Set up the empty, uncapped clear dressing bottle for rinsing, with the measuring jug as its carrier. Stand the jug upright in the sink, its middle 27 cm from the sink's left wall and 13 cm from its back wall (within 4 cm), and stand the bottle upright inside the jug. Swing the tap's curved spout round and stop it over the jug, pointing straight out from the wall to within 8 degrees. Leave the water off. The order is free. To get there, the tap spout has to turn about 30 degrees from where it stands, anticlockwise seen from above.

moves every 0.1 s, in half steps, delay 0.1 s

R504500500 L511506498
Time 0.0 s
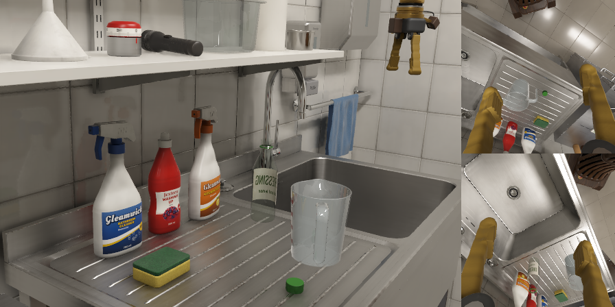C513 R609524582500600499518499402100e669475531 L615505466500600500519500402100e682482441

R501502495499498503500 L511504496
R495506484498496504495
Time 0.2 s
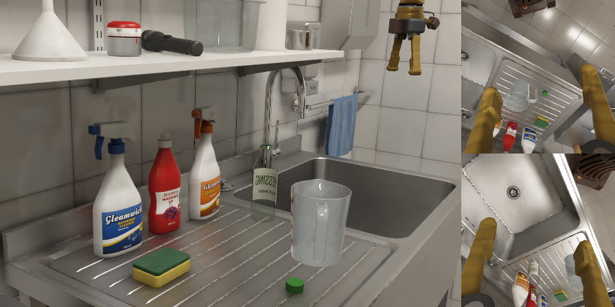C513 R609524581500600499518499402100e669475531 L615505466500600500519500402100e682482441

R487516461496492509500 L511504496501500502500
R474526436495486515496 L510504497
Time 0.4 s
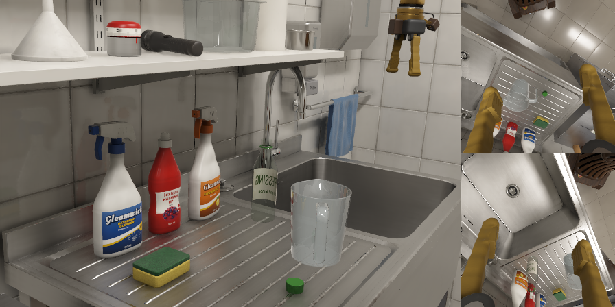C513 R609525580499600498520498402095e669475531 L615505466500600500519500402100e682482441

R464538412492480521500
R455546396489476525496e491514457
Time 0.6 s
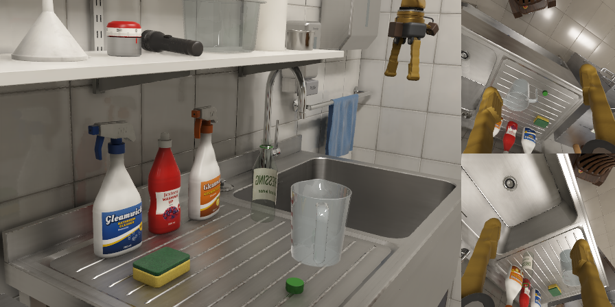C513 R606527574494600496524498403091e670475528 L615505466500600500519500402100e682482440

R453550388487474529500e492516458
R451550385487474529495e489516462
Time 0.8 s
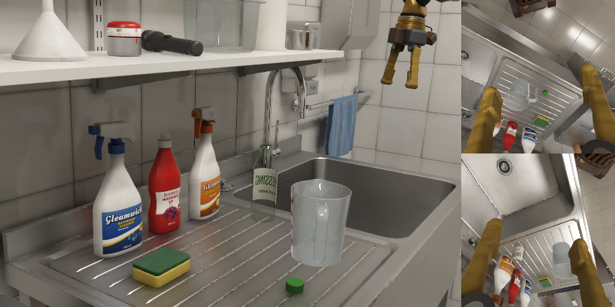C513 R603531567489599494530497405087e672475524 L615505466500600500519500402100e682482440

R453550384485472530500e487516470
R450548383488472530496
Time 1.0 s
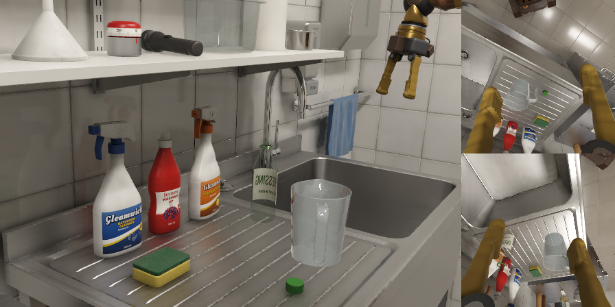C513 R597536555480597487539496408082e674475520 L615505466500600500519500402100e682482440

R451550385486472531500
R450550383486472531496e479506508
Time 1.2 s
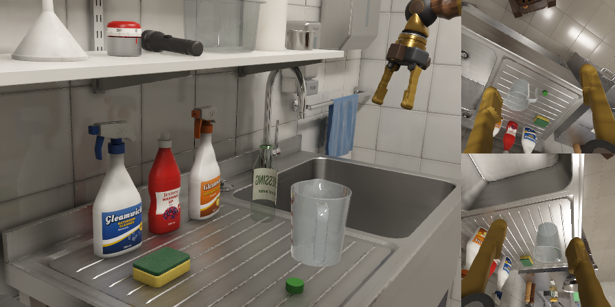C513 R594540547474595483545496411078e676476517 L615505466500600500519500402100e682482440

R453548384485472530500e471506517
R453548384485472530495
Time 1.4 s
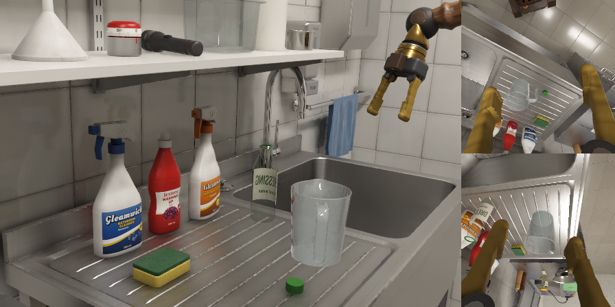C513 R588546534466591475555498416074e677476516 L615505466500600500519500402100e682482440

R453548384487474529500
R450552383487474529500
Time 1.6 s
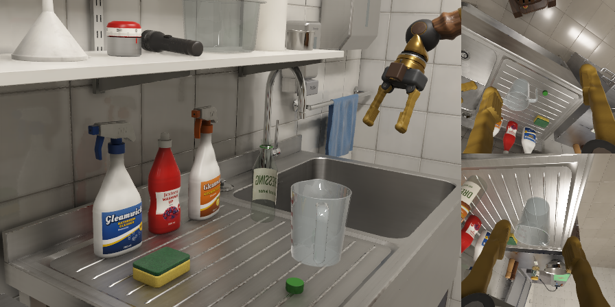C513 R583550524461586469562499421069e677475517 L615505466500600500519500402100e682482440

R449554389488476528500e422534513
R447560394489478525496e411544510
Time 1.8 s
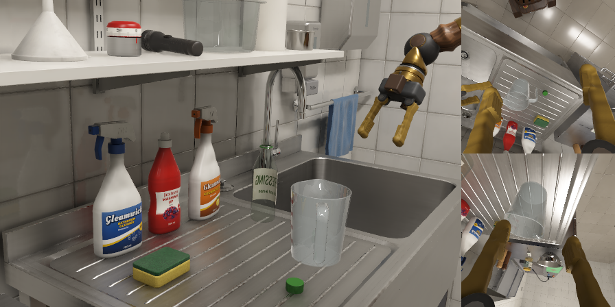C513 R579554514457582463568502426069e675475519 L615505466500600500519500402100e682482440

R449564405491484519500
R450568418492488514500
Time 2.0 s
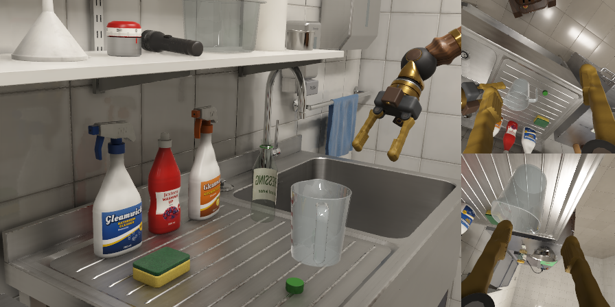C513 R574560505454578458572505431065e671477520 L615505466500600500519500402100e682482440

R460560440
R471544462496496505500
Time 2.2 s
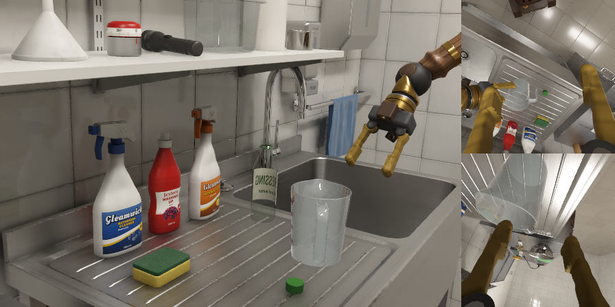C513 R569566498453575455574506433065e665480520 L615505466500600500519500402100e682482440

R483526480
hold
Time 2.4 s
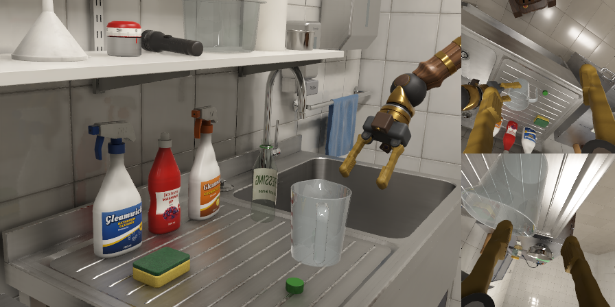C513 R567570494452575453574506434065e660483521 L615505466500600500519500402100e682482440

hold
hold
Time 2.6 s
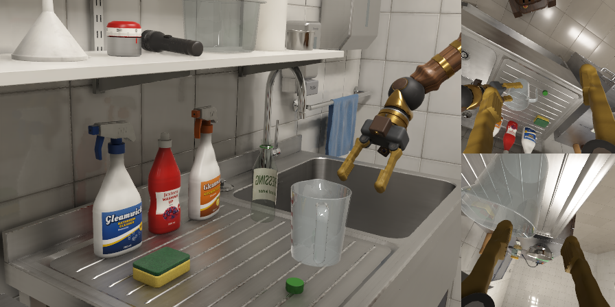C513 R566571494452574453575506434065e659484521 L615505466500600500519500402100e682482440

hold
hold
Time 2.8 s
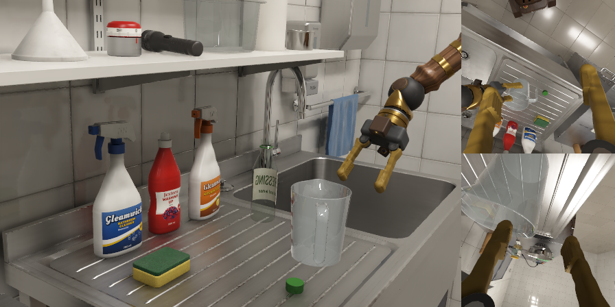C513 R566571494452574453575506434065e658484521 L615505466500600500519500402100e682482440

hold
R506498503
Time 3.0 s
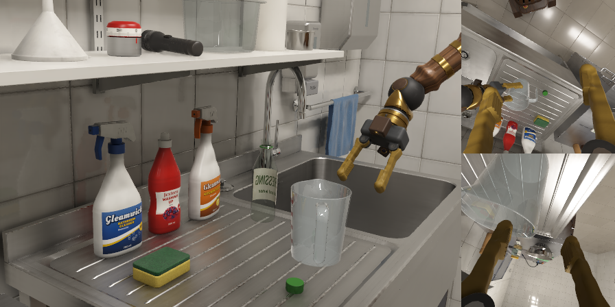C513 R566571494452574453575506434065e658484521 L615505466500600500519500402100e682482440

hold
hold
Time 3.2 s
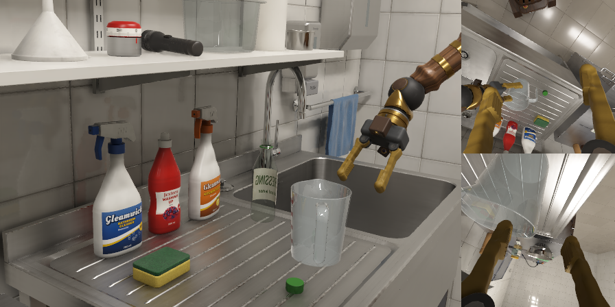C513 R566571494452574453575506434065e659484521 L615505466500600500519500402100e682482440

hold
hold
